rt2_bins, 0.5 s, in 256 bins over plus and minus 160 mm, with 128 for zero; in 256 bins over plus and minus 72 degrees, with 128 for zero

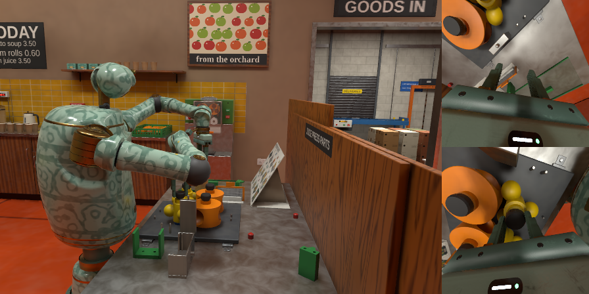R 322 32 1016, 0 -1 -100, -97 -23 0, 39. L 443 303 1101, 0 0 -100, -34 94 0, 53. Base. Camera 266 -1201 1418, 17 97 -17, 98 -17 2

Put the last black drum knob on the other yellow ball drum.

0 127 128 128 128 128 107 188 128 128 128 128 128 128 131 128 128 128
